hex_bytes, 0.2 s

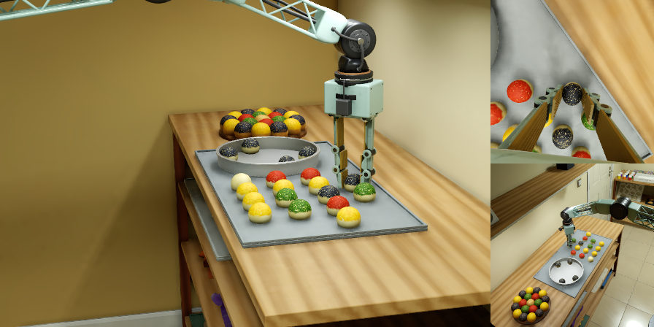R 248 591 1887, 1 100 0, 83 -1 -56, 45. Base. Camera 630, -1 28 96, 100 2 0

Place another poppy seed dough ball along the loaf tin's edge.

80280170D800800800C27800800800
